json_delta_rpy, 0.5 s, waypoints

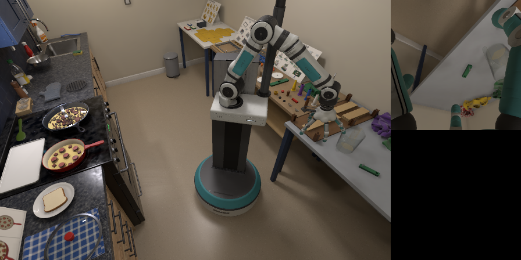R 164 501 292, -5 16 -99, -38 91 17, 158, tips 0 -106 137, 74 -23 147, 58 81 142, -58 81 142, -74 -24 147. Base. Camera 1117 121 1125, -68 -23 -70, -26 96 -7

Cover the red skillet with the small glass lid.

{"arm": {"position": {"x": 134.0, "y": -127.8, "z": 13.0}, "rotation": {"roll": -4.4, "pitch": -1.8, "yaw": -16.6}, "thumb": {"thumb_x": 0.0, "thumb_y": -0.1, "thumb_z": -0.1}, "index": {"index_x": 0.1, "index_y": 0.0, "index_z": -0.1}, "middle": {"middle_x": 0.0, "middle_y": -0.1, "middle_z": 0.1}, "ring": {"ring_x": 0.0, "ring_y": -0.1, "ring_z": 0.1}, "little": {"little_x": -0.5, "little_y": -0.5, "little_z": 0.4}}, "base": {"forward": 0.0, "left": -0.1, "turn_left": 0.0}}
